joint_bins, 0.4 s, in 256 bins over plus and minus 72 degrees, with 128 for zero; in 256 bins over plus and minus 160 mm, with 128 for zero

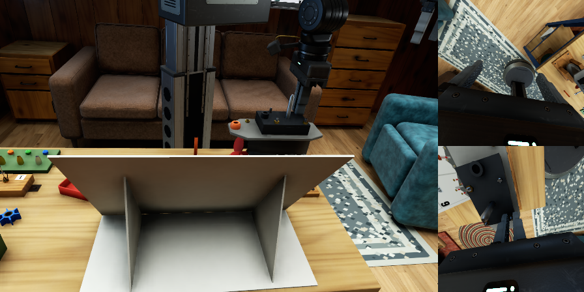R joints 104 11 -115 94 -66 12 114, 532 -102 212, 0 1 -100, -85 53 1, 9. L joints 123 22 -129 78 -71 35 141, 608 281 368, 0 0 -100, 0 -100 0, 110. Torso joints 813. Base. Camera 899 -651 484, -64 55 -54, 60 79 8

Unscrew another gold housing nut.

135 124 115 130 141 133 44 1 128 128 128 128 128 128 128 255 128 128 128 128
